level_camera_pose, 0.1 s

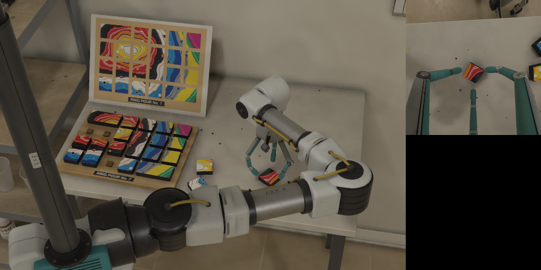R 122 1308 1175, 0 100 0, -70 0 72, 68, tips 0 -40 199, 35 20 200, -35 20 200. Base. Camera 1356, -4 70 71, 100 6 0
R530827544500600500430500572068t500500500i500500500m500500500 B500500500

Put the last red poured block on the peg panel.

R530828544500600500430500572067m500501500
